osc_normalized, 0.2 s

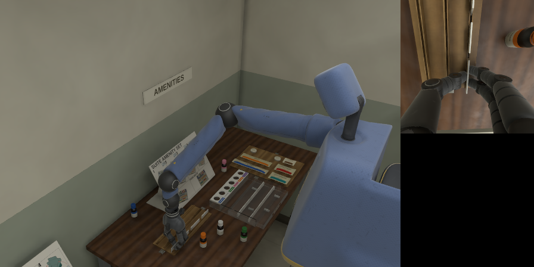R 669 128 26, -7 1 -100, -100 0 7, 0, tips 0 -10 176, 15 10 178, -15 10 178. Base. Camera -95 1083 1365, 47 -72 -52, -84 -55 0

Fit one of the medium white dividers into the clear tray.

[0.003, 0.000, 0.063, 0.000, 0.000, 0.000, 1.00, 0.000, 0.000, 0.000, 0.000, 0.000, 0.000, 0.000, 0.000, 0.000, 0.000, 0.000, 0.000]
